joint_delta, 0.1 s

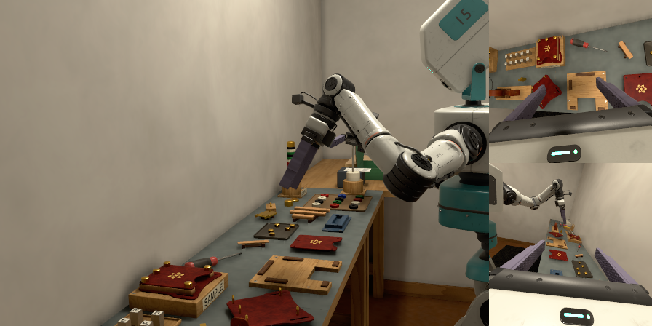R joints 43 23 -13 87 -66 86 -64, 487 -55 1093, -10 99 -7, 98 11 15, 128. L joints -24 83 62 121 -107 115 36, 353 538 1084, 34 36 -87, 41 -89 -21, 128. Torso joints 329. Base. Camera -331 1575 1338, 61 -77 -16, -79 -62 -4

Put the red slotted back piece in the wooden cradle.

R500500500501500500501500 L436452540482458495496500
